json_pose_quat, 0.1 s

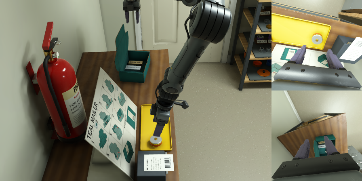R 450 -237 220, 0 7 -100, -100 1 0, 50. L 216 493 113, 24 4 -97, -15 99 0, 70. Base. Camera 99 1301 1025, 18 -74 -65, -98 -18 -7
{"right": {"position": [0.450, -0.237, 0.220], "rotation": [0.024, -0.703, 0.711, 0.022], "gripper": 0.050}, "left": {"position": [0.216, 0.493, 0.113], "rotation": [0.123, -0.073, 0.990, 0.009], "gripper": 0.070}, "base": [0.000, 0.000, 0.000]}

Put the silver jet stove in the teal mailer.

{"left": {"position": [0.217, 0.492, 0.096]}}
